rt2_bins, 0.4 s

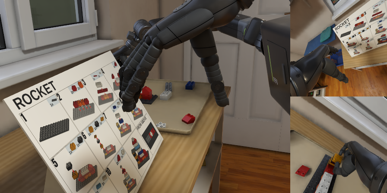R 639 -372 91, 5 17 -98, 98 -21 1, 16, tips 17 25 108, 17 66 109, 6 45 63, -10 42 56, -22 42 51. L 399 422 279, 0 0 -100, -100 0 0, 96, tips 15 12 123, 21 -106 124, 4 -106 125, -13 -107 122, -28 -104 102. Base. Camera 400 788 406, 10 -94 -32, -99 -10 -3

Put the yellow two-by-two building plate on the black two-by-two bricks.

0 126 128 120 128 128 128 254 128 128 128 128 128 128 128 128 128 128 128 128 128 128 128 128 128 128 128 128 128 0 128 128 128 128 128 128 128 128 128 128 128 128 128 128 128 128 128 128
